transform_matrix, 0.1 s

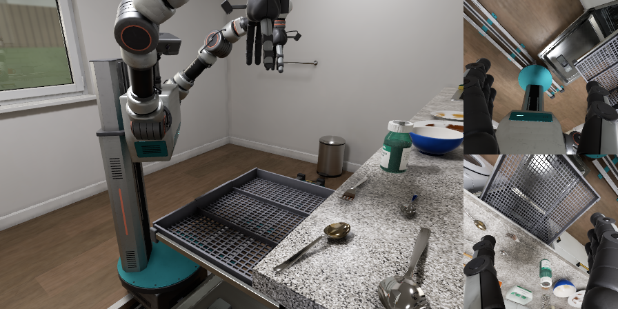R 411 -529 1213, 0 0 -100, 0 100 0, 126, tips 0 -75 145, 23 74 147, 0 74 147, -23 74 147. L 557 -25 1160, 0 0 -100, 0 -100 0, 126, tips 0 76 145, 23 -74 147, 0 -74 147, -23 -74 147. Base. Camera 284 -1267 1244, 6 94 -34, 100 -7 -2
right matrix: -1.000 -0.001 -0.002 0.411 -0.001 1.000 0.000 -0.529 0.002 0.000 -1.000 1.213; gripper: 0.126; thumb: 0.000 -0.075 0.145; index: 0.023 0.074 0.147; middle: 0.000 0.074 0.147; ring: -0.023 0.074 0.147
left matrix: 1.000 0.000 0.001 0.557 0.000 -1.000 -0.002 -0.025 0.001 0.002 -1.000 1.160; gripper: 0.126; thumb: 0.000 0.076 0.145; index: 0.023 -0.074 0.147; middle: 0.000 -0.074 0.147; ring: -0.023 -0.074 0.147
base: 0.000 0.000 0.000

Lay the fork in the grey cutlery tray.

right matrix: -1.000 -0.001 0.000 0.412 -0.001 1.000 0.000 -0.528 0.000 0.000 -1.000 1.213
left matrix: 1.000 0.000 0.001 0.558 0.000 -1.000 0.000 -0.024 0.001 0.000 -1.000 1.160
base: -0.034 -0.036 0.100
